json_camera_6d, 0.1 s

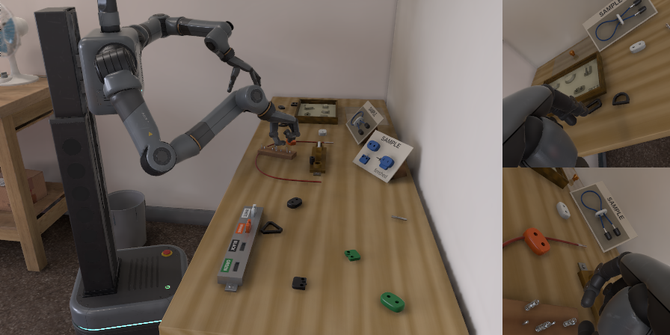R 125 -80 1525, 23 93 29, 86 -33 39, 6, tips 17 31 108, 25 62 109, 6 44 75, -13 40 67. L -31 -323 1832, 2 91 40, -98 9 -16, 96, tips 17 13 122, 29 -106 123, 6 -107 125, -18 -107 121. Base. Camera 592, -2 -91 -40
{"right": {"position": [0.125, -0.080, 1.525], "rotation": [-0.463, -0.156, 0.873, 0.856, -0.335, 0.394], "gripper": 0.006, "thumb": [0.017, 0.031, 0.108], "index": [0.025, 0.062, 0.109], "middle": [0.006, 0.044, 0.075], "ring": [-0.013, 0.040, 0.067]}, "left": {"position": [-0.031, -0.323, 1.832], "rotation": [0.181, 0.394, -0.901, -0.983, 0.088, -0.159], "gripper": 0.096, "thumb": [0.017, 0.013, 0.122], "index": [0.029, -0.106, 0.123], "middle": [0.006, -0.107, 0.125], "ring": [-0.018, -0.107, 0.121]}, "base": [0.000, 0.000, 0.000]}

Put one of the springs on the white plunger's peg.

{"right": {"position": [0.126, -0.077, 1.526], "rotation": [-0.463, -0.156, 0.873, 0.856, -0.335, 0.394], "gripper": 0.006, "thumb": [0.017, 0.030, 0.108], "index": [0.025, 0.062, 0.109], "middle": [0.006, 0.044, 0.075], "ring": [-0.013, 0.040, 0.066]}, "left": {"position": [-0.030, -0.323, 1.832], "rotation": [0.181, 0.395, -0.901, -0.983, 0.088, -0.160], "gripper": 0.096, "thumb": [0.017, 0.013, 0.122], "index": [0.029, -0.106, 0.123], "middle": [0.006, -0.107, 0.125], "ring": [-0.018, -0.107, 0.121]}, "base": [0.000, 0.000, 0.000]}
